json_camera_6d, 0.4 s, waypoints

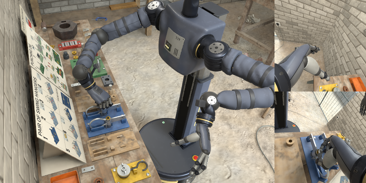R -172 76 1310, -4 71 70, 90 33 -29, 5, tips 18 31 106, 19 59 107, 6 43 72, -10 40 64, -21 39 58. L 158 231 893, -75 64 18, -49 -71 50, 96, tips 15 12 123, 21 -106 124, 4 -106 125, -13 -107 122, -28 -104 102. Base. Camera 1025, 3 -72 -69
{"right": {"position": [-0.172, 0.076, 1.310], "rotation": [0.440, -0.615, 0.654, 0.897, 0.332, -0.291], "gripper": 0.005, "thumb": [0.018, 0.031, 0.106], "index": [0.019, 0.059, 0.107], "middle": [0.006, 0.043, 0.072], "ring": [-0.010, 0.040, 0.064], "little": [-0.021, 0.039, 0.058]}, "left": {"position": [0.158, 0.231, 0.893], "rotation": [-0.448, -0.289, -0.846, -0.488, -0.714, 0.502], "gripper": 0.096, "thumb": [0.015, 0.012, 0.123], "index": [0.021, -0.106, 0.124], "middle": [0.004, -0.106, 0.125], "ring": [-0.013, -0.107, 0.122], "little": [-0.028, -0.104, 0.102]}, "base": [0.000, 0.000, 0.000]}

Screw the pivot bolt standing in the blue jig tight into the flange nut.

{"right": {"position": [-0.174, 0.075, 1.311], "rotation": [0.957, -0.172, 0.233, 0.287, 0.672, -0.683], "gripper": 0.000, "thumb": [0.018, 0.038, 0.104], "index": [0.019, 0.051, 0.104], "middle": [0.006, 0.043, 0.068], "ring": [-0.010, 0.040, 0.061], "little": [-0.020, 0.040, 0.055]}, "left": {"position": [0.158, 0.230, 0.894], "rotation": [-0.448, -0.289, -0.846, -0.489, -0.713, 0.503], "gripper": 0.096, "thumb": [0.015, 0.012, 0.123], "index": [0.021, -0.106, 0.124], "middle": [0.004, -0.106, 0.125], "ring": [-0.013, -0.107, 0.122], "little": [-0.028, -0.104, 0.102]}, "base": [0.000, 0.000, 0.000]}
